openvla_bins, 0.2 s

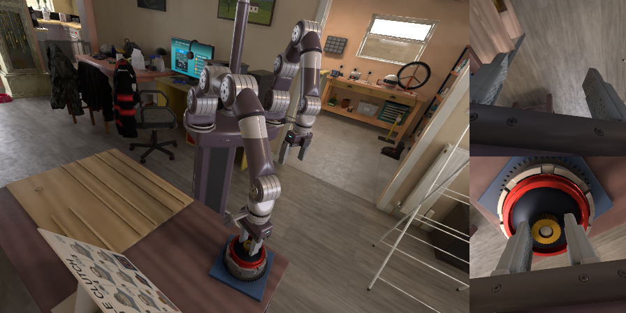R 43 268 662, -15 84 52, -56 -50 66, 41. L 233 9 887, -15 85 51, 88 -13 46, 94. Base. Camera 665, 15 -85 -51

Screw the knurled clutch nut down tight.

128 128 128 127 124 125 113 128 128 128 128 128 128 255 128 128 128
